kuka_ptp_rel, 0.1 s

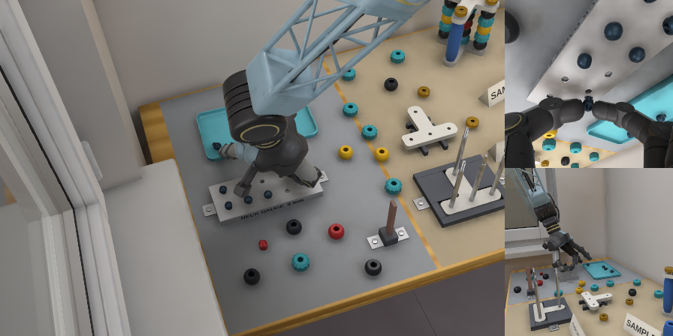R joints -21 42 22 108 -60 40 44, 653 337 815, 31 -18 -93, 72 69 11, 8, tips 0 -17 158, 30 111 168, 0 14 160, -30 110 168. Torso joints 448. Base. Camera -47 462 1715, 62 -6 -78, -19 -98 -8

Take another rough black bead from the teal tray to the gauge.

PTP_REL {A1 0.27, A2 0.15, A3 0.26, A4 -0.10, A5 0.17, A6 0.00, A7 -0.63}
GRIP(0.0)
